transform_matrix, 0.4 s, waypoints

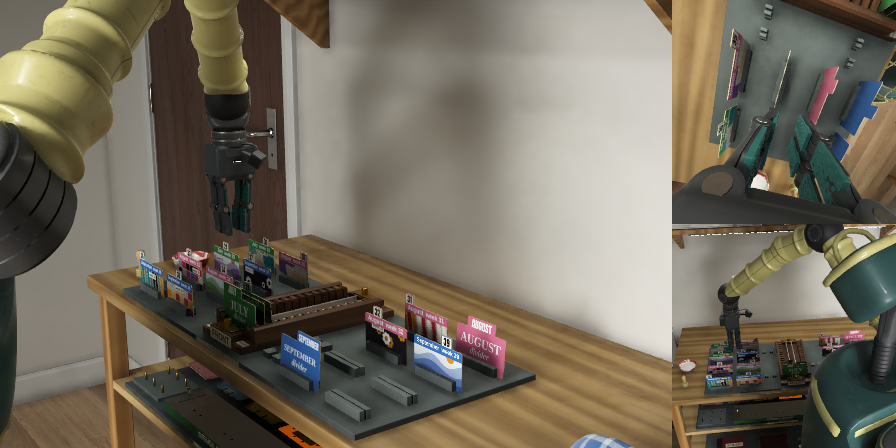R 785 96 138, -1 0 -100, -93 36 1, 24. Camera -486 -1029 541, 80 56 -24, 57 -82 -2
matrix: -0.356 -0.934 -0.008 0.785 -0.934 0.356 -0.001 0.096 0.004 0.007 -1.000 0.138; gripper: 0.024

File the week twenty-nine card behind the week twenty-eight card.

matrix: -0.357 -0.934 0.000 0.821 -0.934 0.357 0.003 0.135 -0.003 0.001 -1.000 0.116
